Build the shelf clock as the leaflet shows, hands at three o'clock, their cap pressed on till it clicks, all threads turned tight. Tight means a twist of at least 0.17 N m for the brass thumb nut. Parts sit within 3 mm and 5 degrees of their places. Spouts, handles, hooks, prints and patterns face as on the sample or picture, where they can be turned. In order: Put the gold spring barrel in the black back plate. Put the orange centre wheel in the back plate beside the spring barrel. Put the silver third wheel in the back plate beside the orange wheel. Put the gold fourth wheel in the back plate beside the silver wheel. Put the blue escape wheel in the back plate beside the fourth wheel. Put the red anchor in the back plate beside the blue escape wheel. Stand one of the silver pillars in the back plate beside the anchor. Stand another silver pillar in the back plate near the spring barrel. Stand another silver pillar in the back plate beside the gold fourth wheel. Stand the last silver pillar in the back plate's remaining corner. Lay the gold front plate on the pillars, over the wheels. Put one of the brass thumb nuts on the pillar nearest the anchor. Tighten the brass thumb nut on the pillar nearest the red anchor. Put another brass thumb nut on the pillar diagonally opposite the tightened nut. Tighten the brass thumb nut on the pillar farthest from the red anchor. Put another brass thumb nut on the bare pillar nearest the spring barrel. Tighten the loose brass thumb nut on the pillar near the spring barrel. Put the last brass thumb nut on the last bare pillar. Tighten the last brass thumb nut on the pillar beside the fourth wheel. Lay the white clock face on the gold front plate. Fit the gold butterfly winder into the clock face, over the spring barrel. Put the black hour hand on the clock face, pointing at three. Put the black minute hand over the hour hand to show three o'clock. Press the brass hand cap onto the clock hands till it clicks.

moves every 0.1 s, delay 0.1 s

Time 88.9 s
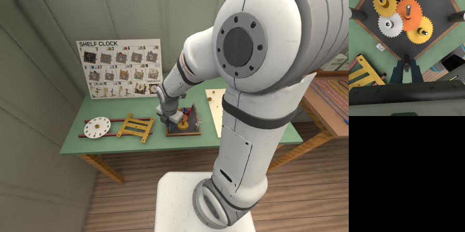C553 R497645341501600500581499442016e526517287

R500500500500500500510
R500500500500500500508
hold
hold
hold
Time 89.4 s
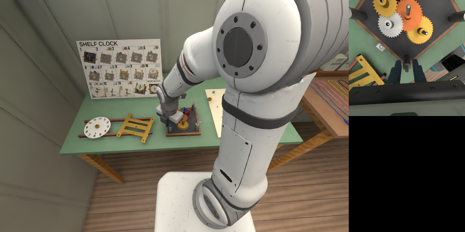C553 R497645341501600500581499442024e526517287

hold
R500488500
R499476500
R495468500500502500500
R489469501500505500500
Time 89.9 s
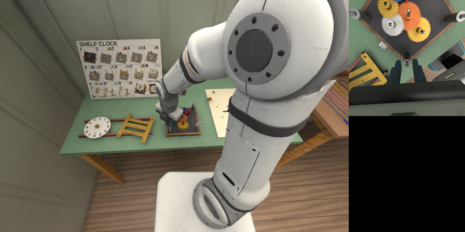C553 R496639341501600500581499442024e528516283

R476483504500509500500
R465500506500514500503
R456514508499517500500
R452518509499519501500
